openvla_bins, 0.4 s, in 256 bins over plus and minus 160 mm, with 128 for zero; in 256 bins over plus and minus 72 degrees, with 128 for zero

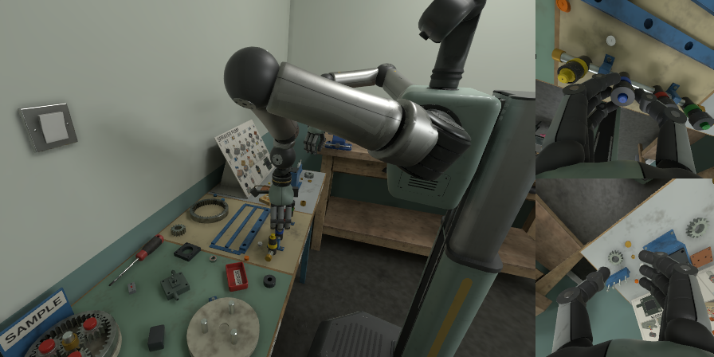R 235 -142 1233, -2 90 43, -74 27 -61, 43, tips 0 -31 145, 23 28 146, 0 29 147, -23 29 146. L 40 147 834, -2 91 41, 0 -41 91, 29, tips 0 21 145, 23 -15 145, 0 -25 147, -23 -15 146. Base. Camera 553, 3 -91 -42

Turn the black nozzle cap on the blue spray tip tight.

128 128 128 128 128 128 86 128 128 128 128 128 128 128 128 128 128 128 128 130 128 128 127 201 161 27 128 129 128 128 128 128 128 128 128 128 127 128 128 128 128
